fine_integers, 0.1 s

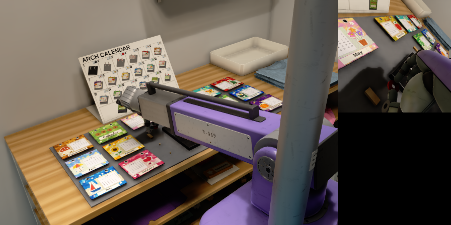R 700 -96 44, 1 -3 -100, 22 -97 4, 1, tips 18 31 104, 18 62 105, 7 33 79, -8 30 71, -17 31 63. Base. Camera -244 536 785, 69 -51 -51, -63 -78 -6
70010,-9576,4430,30874,3473,140,148,1777,3112,10403,1830,6191,10458,657,3329,7915,-785,2960,7081,-1733,3107,6343,0,0,0

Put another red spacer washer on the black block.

67378,-13130,7345,30926,2851,116,0,1736,3295,10268,1848,5841,10295,644,3369,7954,-808,2940,7021,-1674,3134,6433,7,3,3
